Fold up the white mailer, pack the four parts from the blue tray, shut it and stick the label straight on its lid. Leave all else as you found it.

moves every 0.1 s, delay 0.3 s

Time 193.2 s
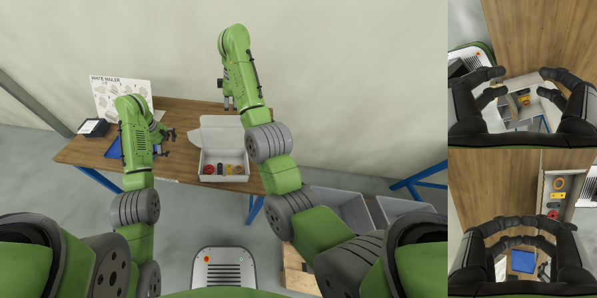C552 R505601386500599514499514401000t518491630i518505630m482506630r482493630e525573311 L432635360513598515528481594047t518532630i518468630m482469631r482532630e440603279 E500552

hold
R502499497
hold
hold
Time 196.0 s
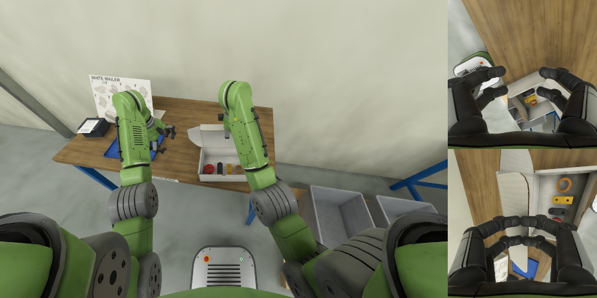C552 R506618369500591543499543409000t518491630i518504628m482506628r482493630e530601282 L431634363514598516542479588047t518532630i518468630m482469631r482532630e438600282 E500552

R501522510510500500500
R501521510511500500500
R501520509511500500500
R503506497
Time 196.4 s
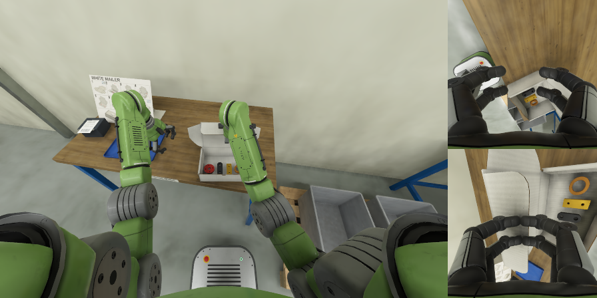C552 R505627373501583556499556417000t518491630i518504629m482506629r482493630e532615278 L431633363514598517542479588047t518532630i518468630m482469631r482532630e438601283 E500552

R506487479502499499500
R515474470496497498500
R525472470490495497500
R533474475485494496500t500499500i500502500m500503500r500499499
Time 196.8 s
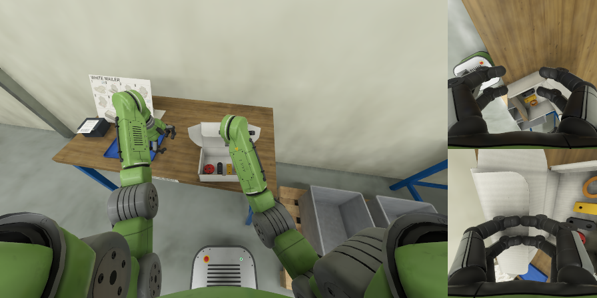C552 R506629371501578563500563422000t518491630i518504629m482506629r482493630e534620271 L431634363514598516542479588047t518532630i518468630m482469631r482532630e439600282 E500552

R536476479483494496500t500489503i500514502m500514502r500487501e508472511
R538479482483493496500t500480502i500525502m500525502r500476501
R541483484484492497500t500479501i500525501m500525501r500475501e512475513
R544495489486491498500m500516500r500484500
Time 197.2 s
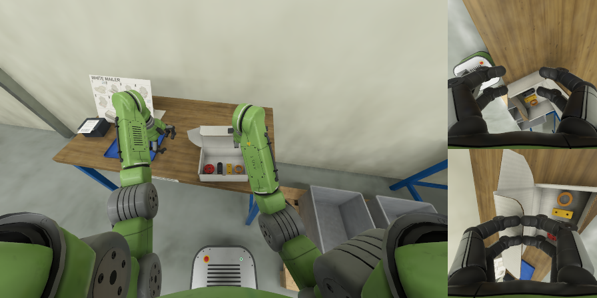C552 R516620362500586552508552415000t518490630i518506630m482507629r482492630e536614271 L431633363514598517542479588047t518532630i518468630m482469631r482532630e439601283 E500552

R545507498490491500500r500493499e517493511
R546518504492490501500r500499499
R546523507493490501500m500500499
R545524508494491501500t500501499m500499500
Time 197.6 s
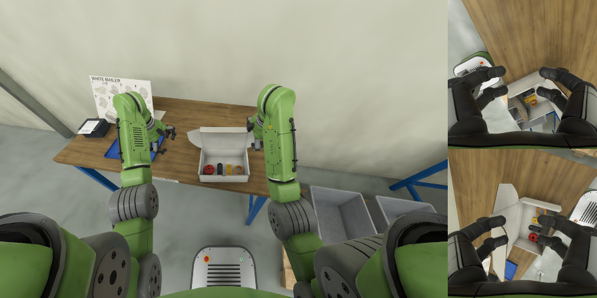C552 R532617356498594534519533408047t518468632i518531631m482533631r482467631e541606274 L431635363514598517542479588047t518532630i518468630m482469631r482532630e439601282 E500552

R544524508495491502500m500499500
R544523508496491502500i500499500r500501500
R544523507496491502500m500499500
R533517505498493502500
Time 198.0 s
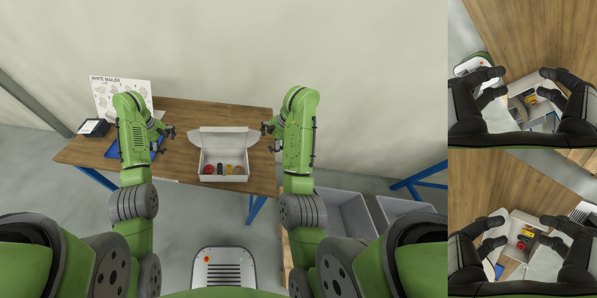C552 R550626359492597524531525408049t518467631i518533631m482533631r482467630e549605278 L431634363514598517542479588047t518532630i518468630m482469631r482532630e438601282 E500552

R516508502r500501500
hold
R499499498500500499500
hold
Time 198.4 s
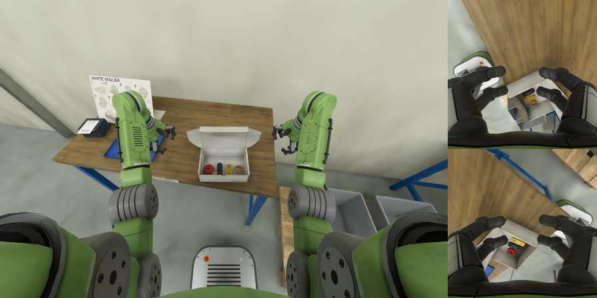C552 R565634362485597517541522411048t518468631i518532631m482532631r482468630e556605282 L431634363514598517542479588047t518532630i518468630m482469631r482532630e438601282 E500552

hold
hold
hold
hold
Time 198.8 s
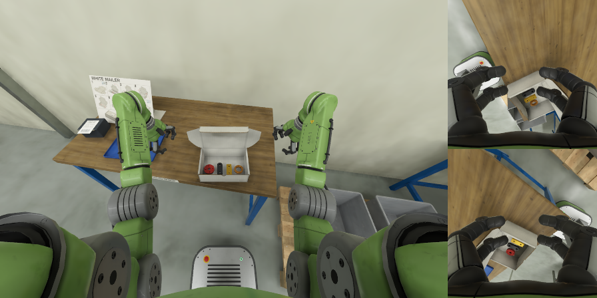C552 R565634362486598517541521411048t518468631i518532631m482532631r482468630e557605283 L431634363514598517542479588047t518532630i518468630m482469631r482532630e439601282 E500552

R499499500
hold
hold
hold
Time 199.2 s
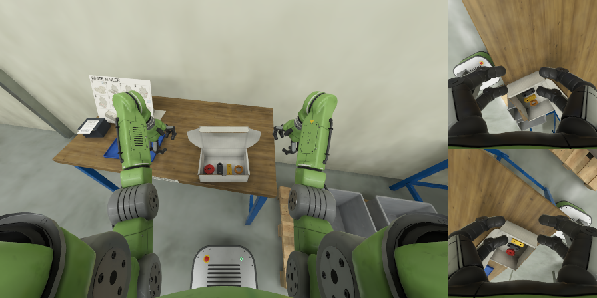C552 R565635362486598517541521411048t518468631i518532631m482532631r482468630e557605283 L431634363514598517542479588047t518532630i518468630m482469631r482532630e438601282 E500552

R492500514 L508500514
R484501529 L516501530
R479501539 L520502539
R479502540 L520503540
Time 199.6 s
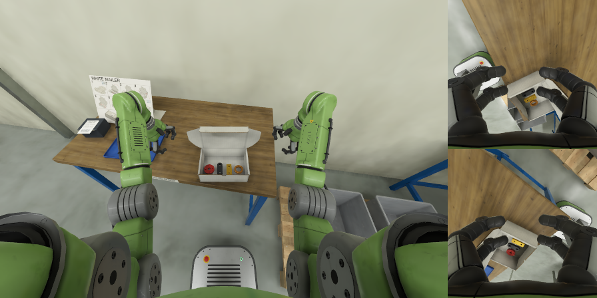C552 R565635362486598517541521411048t518468631i518532631m482532631r482468630e557605283 L431634363514598517542479588047t518532630i518468630m482469631r482532630e438601282 E500552

R479501538 L520501539
R479500536 L521500537
R479500535 L520499535
R480500532 L520500532
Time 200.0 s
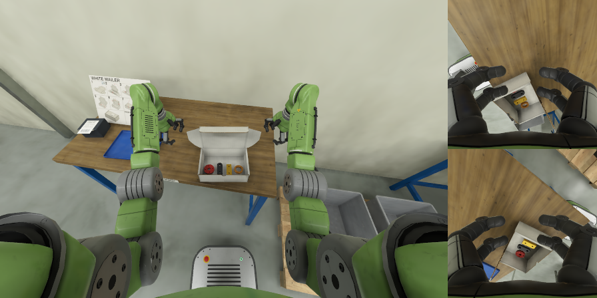C552 R557636378486598516541520411048t518468631i518532631m482532631r482468630e555603294 L439635378514598515542480588047t518532630i518468630m482469631r482532630e440599293 E500552

R480500518 L520499518
R482500500 L518500500
R486499485 L514499485
R491498477 L509498477
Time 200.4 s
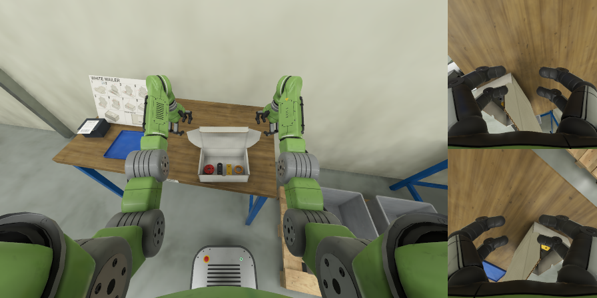C552 R548636392486598516541520411048t518468631i518532631m482532631r482468630e551597307 L448636393514598515542480588047t518532630i518468630m482469631r482532630e444593307 E500552

R493499474 L507499474
R493501474 L508501474
R489501475 L511502475
R484501477m500497499 L516501477m500502499
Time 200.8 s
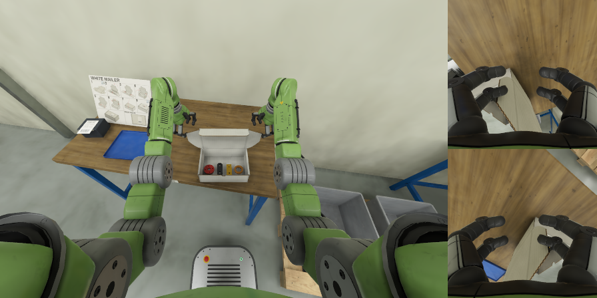C552 R544636386486597518541522411048t518468631i518532631m482533631r482468630e549601303 L451636387513598517542479588047t518532630i518468630m482468631r482532630e445596303 E500552

R480501478 L520501478m500503499
R479502480499501500500m500496499 L521502479m500503499
R482505485496504500500 L517506484496497500500
R488508491493507499500m500497500 L512509491493493501500
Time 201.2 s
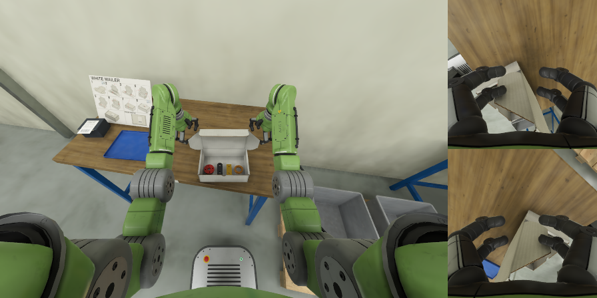C552 R539637377486597518542522412048t518468631i518532631m482534631r482468630e548605295 L456636378514598517543478588047t518531630i518468630m482467631r482532630e447601295 E500552

R491510495491509499500m500497500 L509511495491491501500
R491511495491509499500 L508510495492491501500m500502500
R488507493494506499500 L512506493495494501500
R485503490499502499500m500499500 L515503490499498501500
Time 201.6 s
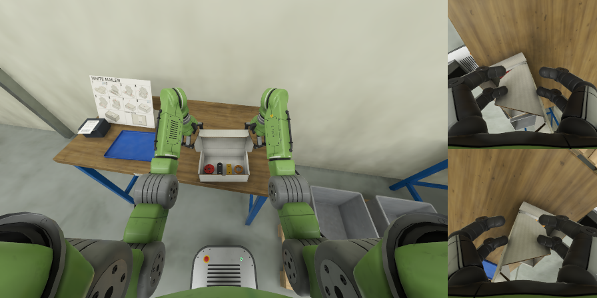C552 R533639372488598513536517408048t518468631i518532631m482531630r482468630e544607293 L462639373512599512538484591047t518531630i518468630m482468630r482532630e450603292 E500552

R489502486507500500500 L511502486506500500500
R495504483513500500500m500501500 L504504483513500500500m500500501
R499504484514500500500e501524468 L500504484514500500500m500499501
R499503488512500500500m500502501e502519474 L500503488512500500500e499514485
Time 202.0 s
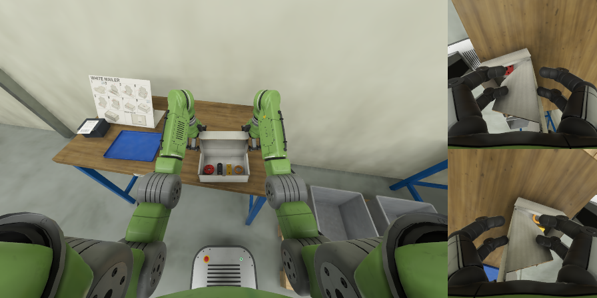C552 R529642369490599508530511405048t518468631i518532631m482529630r482468630e542606292 L466642369510599508532489594047t518532630i518468630m482470630r482532630e452602291 E500552

R499504492510500500500 L501505492510500500500m500499500r500499500
R500506493509500500500 L501506493510500500500m500499500
R500506493509500500500m500501501 L500506493510500500500
R500506492510500500500m500501500r500501500 L500506492510500500500m500499501r500498500
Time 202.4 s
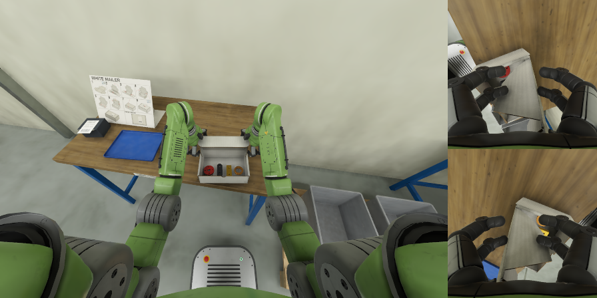C552 R528642365490596526530528409048t518468631i518532631m482531630r482468631e542615281 L467642366510596525532473591047t518532630i518468630m482469630r482533631e452611281 E500552

R500506492510500500500 L500506491510500500500
R500506492510500500500 L500506491510500500500
R500506492510500500500 L500507492509500500500r500498500
R500506493510500500500 L500507493510500500500
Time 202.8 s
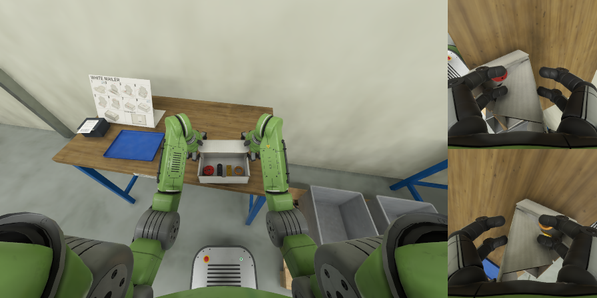C552 R528644363490592539530540414048t518468631i518532631m482532631r482468631e543622272 L467644363511592539532460586047t518532630i518468630m482468631r482533631e451618270 E500552

R500507493510501500500r500502500 L500507493510500500500r500497500
R500507493510501500500 L499507493510500500500
R501507493510500500500m500499500 L499508494510500500500
R501507494510500500500 L498508494510500500500
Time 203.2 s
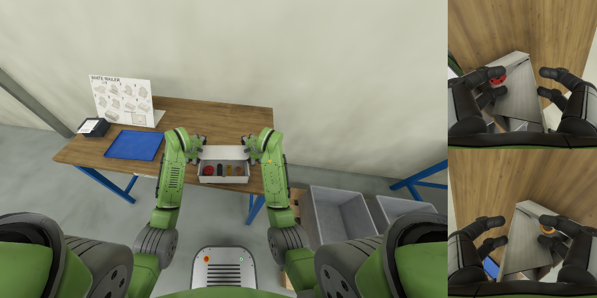C552 R528647361490585551530552420048t518468631i518532631m482532631r482468631e544629262 L467646361511585551532448580047t518532630i518468630m482468631r482532631e450624261 E500552

R502508494510500500500 L498508494510500500500
R502508494511500500500 L498509494510499500500
R502510494513500500500 L498511494513499500500m500501499
R502511493515500500500 L498513493515500500500
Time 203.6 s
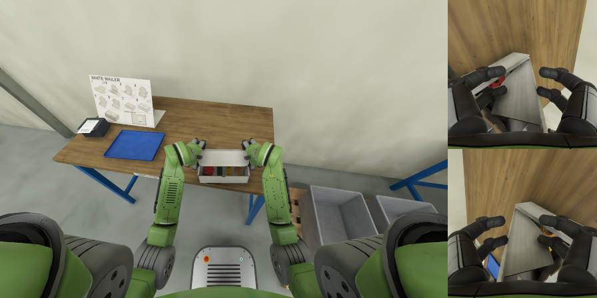C552 R529649359490577562530562428048t518468631i518532631m482532631r482468631e545633252 L466649359511578562532438572047t518532630i518468630m482467631r482532631e449629251 E500552

R501508494511500500500 L499513495511500500500
R503502497 L500511497m500501500
R518496498498502500500 L500510499
R533490497494503500500
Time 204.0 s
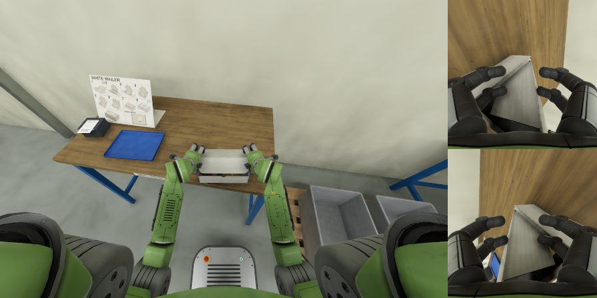C552 R529653357490565575530574440048t518468631i518532631m482532631r482468631e547637240 L466653357511566575531426560047t518532630i518468630m482468630r482532631e447633239 E500552

R529483495489505501500 Lr500496498
R515480493485508501500r500499500 Lm500496502r500495498
R505478491483509500500
R498478490482510500500 Lm500495502r500494498
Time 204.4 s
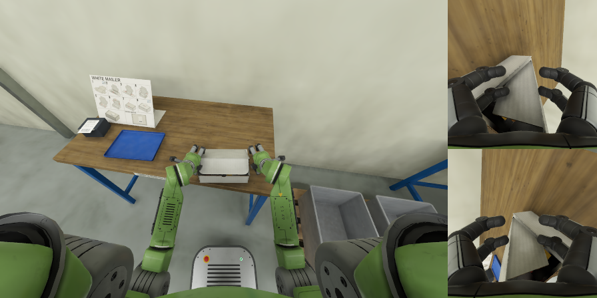C552 R538650356491568573528572437048t518468631i518532631m482532631r482469631e547637238 L466653357511564576531425559047t518532630i518468630m482472629r482534631e447634237 E500552

R488478487482509501500 Lm500494502
R479478484481509502500 Lm500494503r500494498
R469479480481509503500 Lm500494503r500493498
R462480480482508503500 Lm500493503
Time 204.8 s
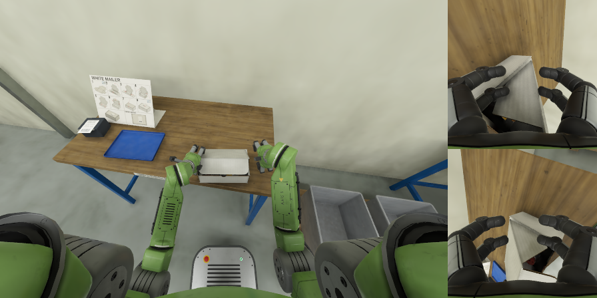C552 R539642351499582557518556419048t518468631i518532631m482532631r482468631e546632249 L466653357511565575531426559047t518532630i518468630m482471629r482534631e446634237 E500552

R457489483482507503500 Lm500493503
R453500488483506503500
R452513495484505502500 Lm500493503
R455521501487504501500 Lr500494498
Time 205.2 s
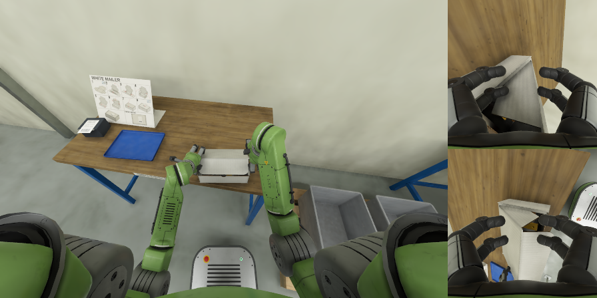C552 R524635342501595532505532405048t518468631i518532631m482532631r482468631e542618260 L466653357511565575531426559047t518532630i518468630m482470630r482533631e446634238 E500552

R471516503492502501500 Lm500492502
Lm500492502r500494498
R499500500
Lr500494498
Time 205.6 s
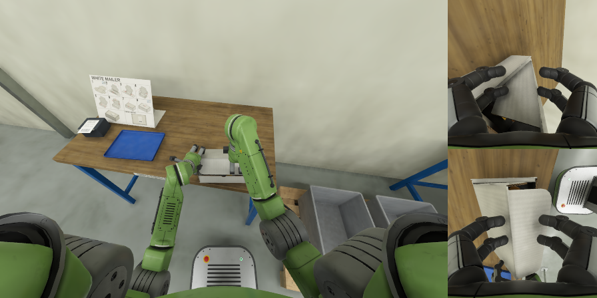C552 R508641340501599515499515401048t518468631i518532631m482532631r482468631e537613267 L466653357511565575531426559047t518532630i518468630m482470631r482532631e447634237 E500552

hold
hold
Lm500492502
R500501501
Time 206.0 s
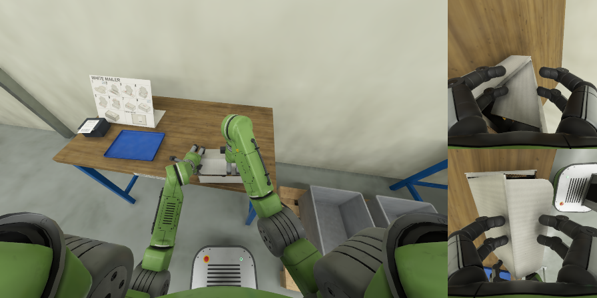C552 R507641340500599514499514401048t518468631i518532631m482532631r482468631e535613269 L466653357511565575531426559047t518532630i518468630m482469631r482532630e447634237 E500552

hold
R501500501
Lm500491502
hold
R500499500
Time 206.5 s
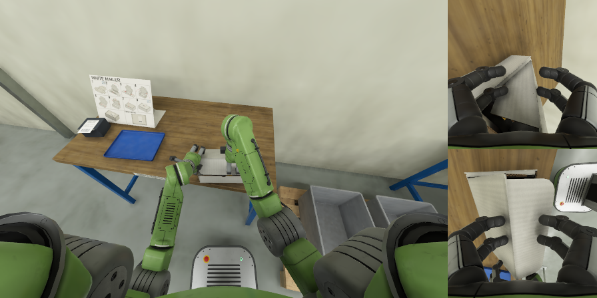C552 R507641340500599514499514401048t518468631i518532631m482532631r482468631e535614269 L466653357511565575531426559047t518532630i518468630m482469631r482531630e447634237 E500552

R500497499
R500500500501501500500 Lr500495499
R500507503503501500500e501503496
R500513507505500500500e502510495 Lr500496499e499500495
R500515509508500500500
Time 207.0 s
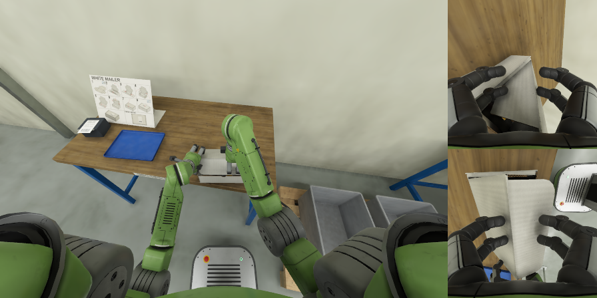C552 R507640340500599515499514401048t518468631i518532631m482532631r482468631e535613269 L466653357511565575531426559047t518532630i518468630m482469631r482531630e447634237 E500552

R500514510510500500500
R500510510511500500500t500501500
R501506510512500500500 Lr500499499
R501504510513500500500i500499500 Lm500490502
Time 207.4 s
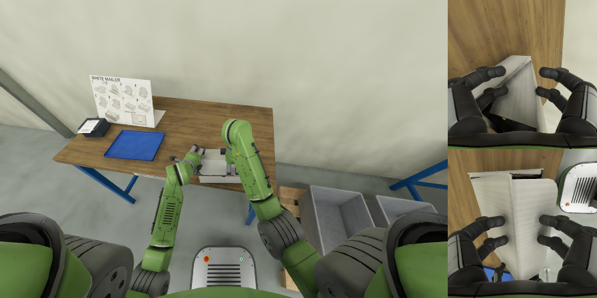C552 R507645343500598521499521402048t518468630i518532631m482532631r482468631e536617267 L466653357511565575531426559047t518532630i518468630m482469631r482530630e447633237 E500552

R501506507510500500500
R501511501504500500500 Lr500499500
R500515496503500500500 Lr500501500
R500516494508500500500
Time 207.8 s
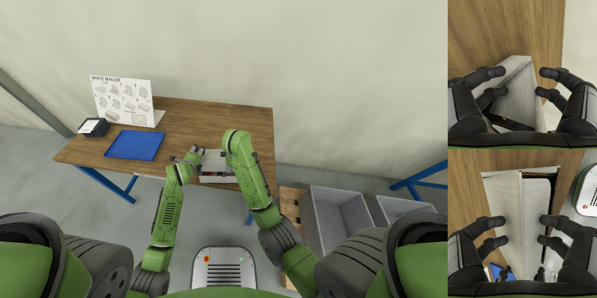C552 R507647348500592538499538408048t518468630i518532631m482532630r482468631e537626262 L466653357511565575531426559047t518532630i518468630m482470631r482530630e447633237 E500552

R500517492513500500500i500499499 Lm500489502r500502500
R500517492514500500500i500498499m500499500
R500514493511500500500 Lr500501500
R500508496506500500500 Lr500501501
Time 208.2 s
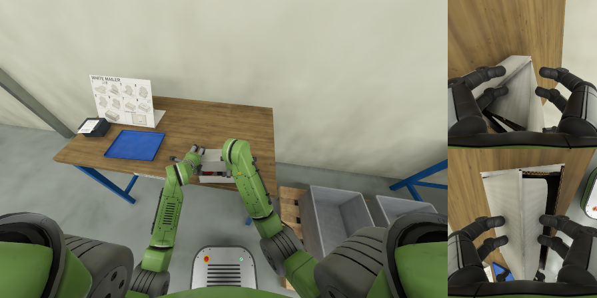C552 R507652347501590544499544410049t518468630i518532631m482532631r482468631e539629258 L466653357511565575531426559047t518532630i518468630m482470631r482530630e447633237 E500552

Rt500504499m500498500r500502499
Rr500503499 Lm500489502
Rt500505499
R501502499497500500500i500498500r500503499 L496503500501496500500
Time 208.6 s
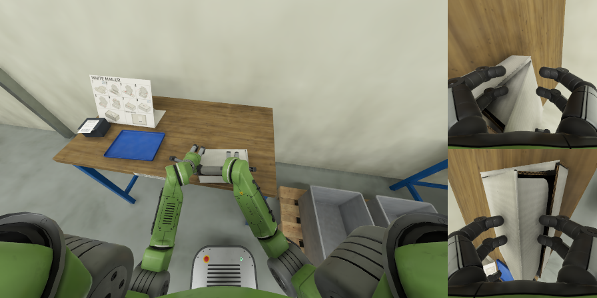C552 R507656344501582558499558418050t518466631i518532630m482532631r482466631e544634248 L466653357511565575531426559047t518532630i518468630m482469631r482531630e446633237 E500552

R501504498492500500500t500505499 L488492500501490500500
R500504497488500500500t500506499r500503500 L479483501501486501500m500490501
R500503497486500500500t500505499r500502500 L473479501501484501500m500501499
R500503496486500500500r500500501 L471482500500483500500m500507498
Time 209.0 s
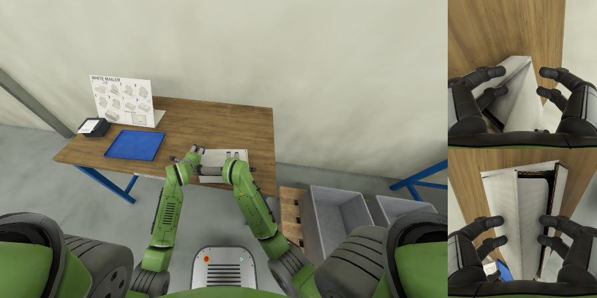C552 R507656344501582557499557418049t518466631i518532630m482532631r482467631e544634248 L465653357510565575530426560047t518532630i518468630m482468632r482532631e447633237 E500552

R501503496488500500500r500499500 L470483499501483500500m500508498
R500504496488500501500i500499500 L479485500503484498500m500506499
R500504496488500501500t501502500i500501501m500501500r500499500 L497489499506485494500
R500505496487500500500t501501500i500501500 L513493498509488492500t500501502i500501500m500502500r500499500
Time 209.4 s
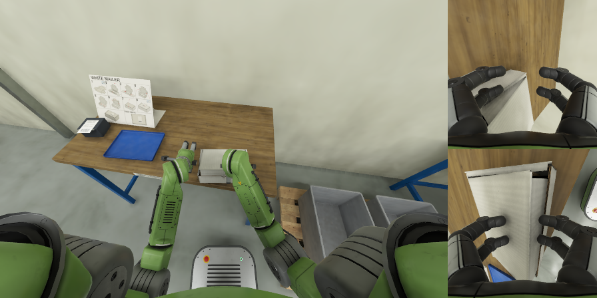C552 R507658342501592539499539408045t518470631i518531630m482531631r482469631e540630256 L453645357492565576515426565047t518531630i518468630m482464632r482532631e447632239 E500552

R501508495484500500500i500501500 L520495498512491491500t500497500i500506498m500506498r500494498
R501511495483500500500t500500501 L523500498515496493500t500499500i500502501m500502500r500498500
R501513497485501500500t500499501 L524504497517502496500t500496499i500504501m500505500r500495500
R500511498489500500500 L524508496517507500500t500494500i500504501m500504501r500496501
